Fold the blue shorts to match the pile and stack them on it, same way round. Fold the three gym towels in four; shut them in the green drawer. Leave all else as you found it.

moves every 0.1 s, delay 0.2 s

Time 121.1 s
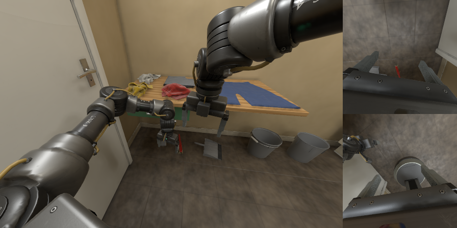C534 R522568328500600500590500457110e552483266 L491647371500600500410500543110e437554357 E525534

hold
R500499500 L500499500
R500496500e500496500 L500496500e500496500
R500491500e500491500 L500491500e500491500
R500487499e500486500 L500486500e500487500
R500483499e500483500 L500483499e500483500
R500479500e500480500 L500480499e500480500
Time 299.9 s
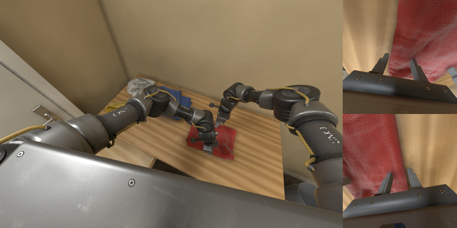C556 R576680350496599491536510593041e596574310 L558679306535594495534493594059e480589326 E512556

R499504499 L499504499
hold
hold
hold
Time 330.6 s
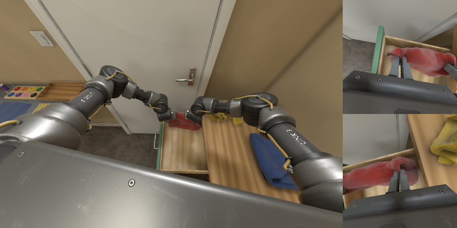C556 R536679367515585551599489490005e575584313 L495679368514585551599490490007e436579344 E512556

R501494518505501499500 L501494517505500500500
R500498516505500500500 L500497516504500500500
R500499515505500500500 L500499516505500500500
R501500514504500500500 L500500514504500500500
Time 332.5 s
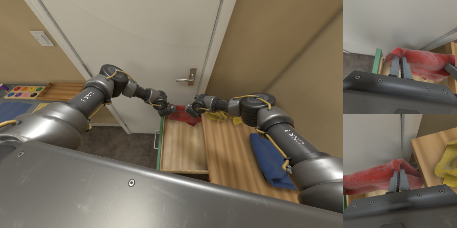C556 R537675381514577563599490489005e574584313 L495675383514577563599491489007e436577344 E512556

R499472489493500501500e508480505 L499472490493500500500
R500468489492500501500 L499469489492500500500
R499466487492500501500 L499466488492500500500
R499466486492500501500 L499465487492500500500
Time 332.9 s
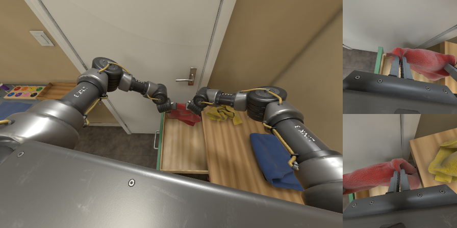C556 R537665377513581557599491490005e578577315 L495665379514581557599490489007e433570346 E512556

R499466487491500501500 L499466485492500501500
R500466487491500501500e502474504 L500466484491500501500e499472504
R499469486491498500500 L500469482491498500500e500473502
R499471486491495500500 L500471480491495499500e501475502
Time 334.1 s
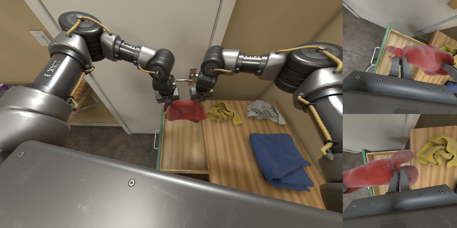C556 R535629361504597525599493513005e583544317 L495628355510596526598486512007e433538347 E512556

R499475487490491500500e496468495 L502476474491491499500
R499477487490491500500e494471495 L501477475491491499500
R499479488491491500500e495475495 L501479478492492499500e497480495
R499481489493493500500e496479495 L500482481493494499500e498478493
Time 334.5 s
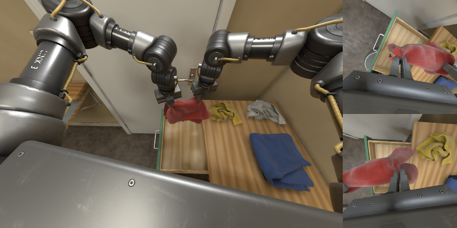C556 R535617355501599511596496527005e581528315 L495617343509599514595487528007e434526345 E512556

R499484491495495500500e496481495 L501485484494495499500e499481494
R500488494496496500500e496484496 L501488487495496499500
R500493497 L501493493
R500498499499499500500
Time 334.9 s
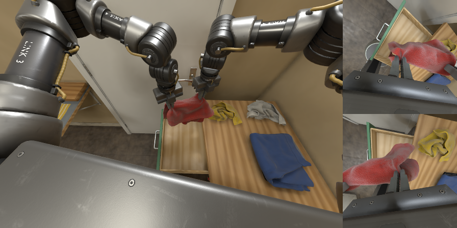C556 R534611351501600503593499536005e580521314 L496611336510599506593489536007e433520343 E512556

R500500500 L500500500
R501500500500499501500
hold
hold
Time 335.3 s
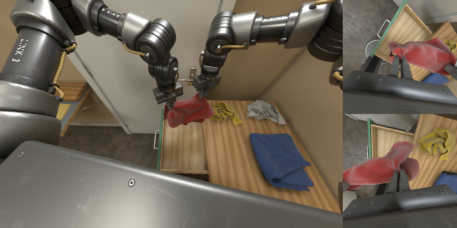C556 R534609350501600500593499538005e579520313 L496609335510599504592489538007e433519343 E512556

hold
hold
hold
hold
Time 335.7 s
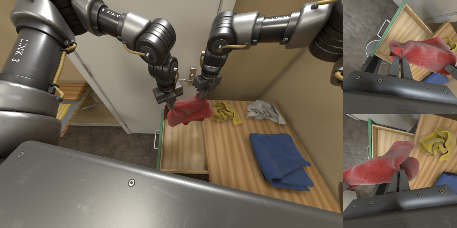C556 R535609350500600501592500538005e580520313 L496609335510599504592489538007e432519343 E512556

hold
hold
hold
hold
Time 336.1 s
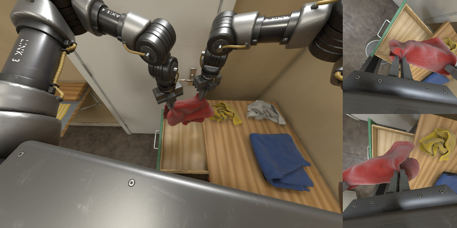C556 R535609350500600501593500538005e580520313 L496609335510599504592489538007e433519343 E512556

hold
hold
hold
hold
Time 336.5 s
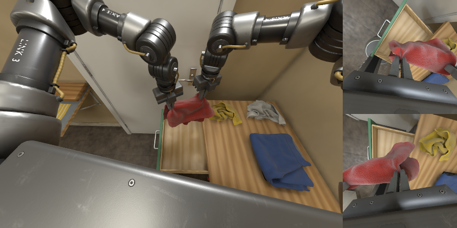C556 R535609350500600501593500538005e580520313 L496609335510599504592489538007e433519343 E512556

hold
hold
hold
hold
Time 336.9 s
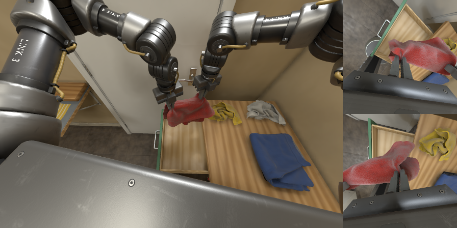C556 R535609350500600501593500538005e580520313 L496609335510599504592489538007e433519343 E512556

hold
hold
hold
hold
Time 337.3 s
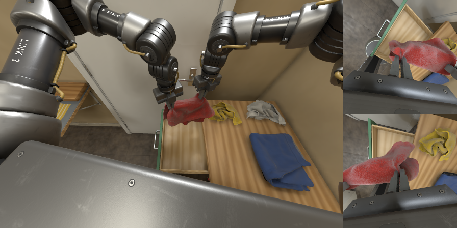C556 R535609350500600501593500538005e580520313 L496609335510599504592489538007e433519343 E512556

hold
hold
hold
hold
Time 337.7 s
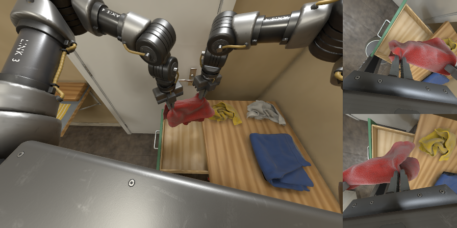C556 R535609350500600501593500538005e580520313 L496609335510599504592489538007e433519343 E512556

hold
hold
hold
hold
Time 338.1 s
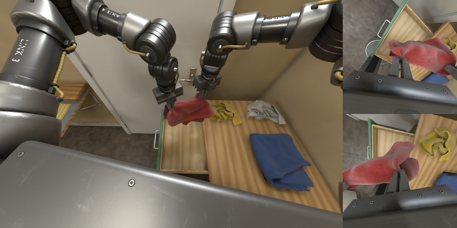C556 R535609350500600501593500538005e580520313 L496609335510599504592489538007e433519343 E512556

hold
hold
hold
hold
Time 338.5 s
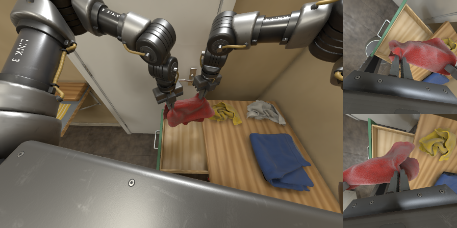C556 R535609350500600501593500538005e580520313 L496609335510599504592489538007e433519343 E512556

hold
hold
B500500497
B500500489
B500500480
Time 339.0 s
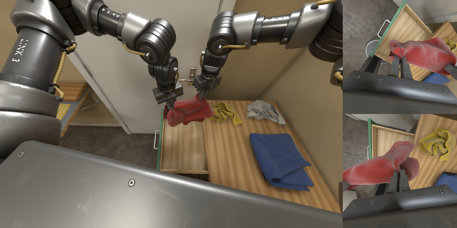C556 R535609350500600501593500538005e580520313 L496609335510599504592489538007e433519343 E512556

B500500471
B500500463
L502500499 B500500456
B500500449
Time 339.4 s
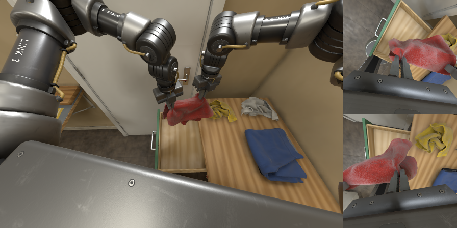C556 R535609350500600501592500538005e579520314 L496609335511599504592489538007e431519342 E512556

R501499499 B500500443
L501499500 B500500437
R501500499500501500500 B500500431
B500500427
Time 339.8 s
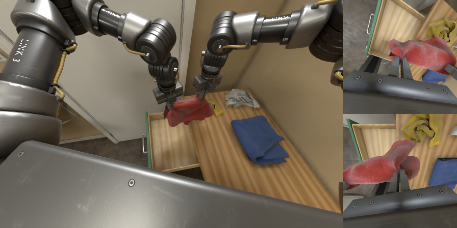C556 R535609350500600501592500538005e578520315 L496609334510599504592489538007e430519341 E512556

R501500499 L501500499 B500500423
B500500420
R501499499 B500500418
B500500417
